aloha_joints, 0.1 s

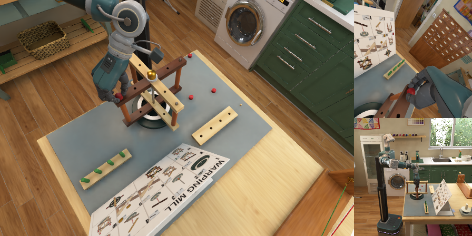R joints 100 46 -114 106 62 -94 127, 547 -240 260, 0 1 -100, 42 -91 -1, 14, tips 16 30 125, 21 58 126, 3 60 125, -12 53 122, -28 54 109. Torso joints 899. Base. Camera 861 -227 726, -35 24 -91, 41 91 9
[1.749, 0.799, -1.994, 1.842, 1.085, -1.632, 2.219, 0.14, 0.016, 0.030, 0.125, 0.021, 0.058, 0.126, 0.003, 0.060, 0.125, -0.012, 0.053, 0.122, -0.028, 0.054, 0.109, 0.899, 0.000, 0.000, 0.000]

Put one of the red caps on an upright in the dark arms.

[1.750, 0.799, -1.994, 1.842, 1.085, -1.632, 2.219, 0.01, 0.016, 0.031, 0.125, 0.021, 0.057, 0.126, 0.003, 0.059, 0.125, -0.012, 0.053, 0.122, -0.028, 0.054, 0.109, 0.899, 0.000, 0.000, 0.000]
